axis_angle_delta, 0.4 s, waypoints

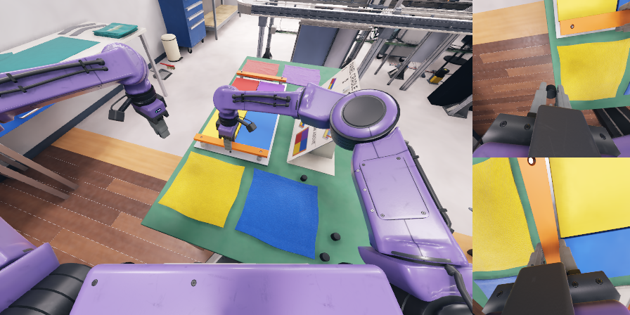R 548 27 66, 0 0 -100, 95 -30 0, 31. L 501 250 182, 0 0 -100, -59 -81 0, 21. Base. Head 0 54. Camera 123 0 561, 58 0 -81, 0 -100 0

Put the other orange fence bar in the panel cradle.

right position: 0.0 0.0 -0.6; rotation: 0.42 -0.61 -0.67 0.1; gripper: 0.0
left position: 0.0 0.0 0.0; gripper: 0.0
base: 0.0 0.0 0.0
